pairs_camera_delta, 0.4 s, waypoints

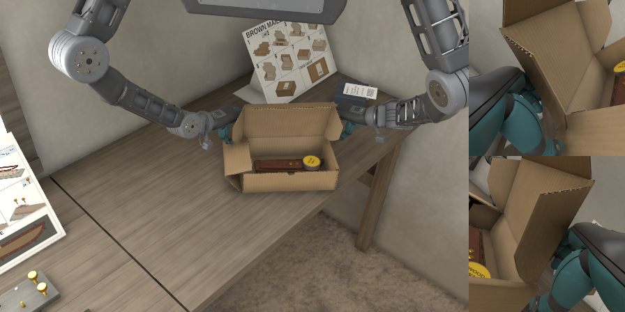R 291 -78 1434, -41 47 78, -76 -65 -1, 54, tips 15 13 125, 21 84 125, 4 80 125, -13 80 122. L 10 -69 1414, 33 43 84, -69 71 -9, 52, tips 15 -15 124, 21 -83 125, 4 -81 125, -12 -81 121. Base. Camera 966, 1 -76 -65

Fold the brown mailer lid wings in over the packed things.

R: position x=+0 y=+2 z=-1 rotation rx=-0.8 ry=+0.0 rz=-0.4 grip=-1 thumb thumb_x=+0 thumb_y=+0 thumb_z=+0 index index_x=+0 index_y=-3 index_z=+1 middle middle_x=+0 middle_y=+1 middle_z=+0 ring ring_x=+0 ring_y=+0 ring_z=+0 | L: position x=+0 y=+3 z=+1 rotation rx=-0.3 ry=+0.2 rz=+0.3 grip=+2 thumb thumb_x=+0 thumb_y=+3 thumb_z=+1 index index_x=+0 index_y=+3 index_z=+0 middle middle_x=+0 middle_y=+0 middle_z=+0 ring ring_x=+0 ring_y=+0 ring_z=+0 | base forward=+0 left=+0 turn_left=+0.0
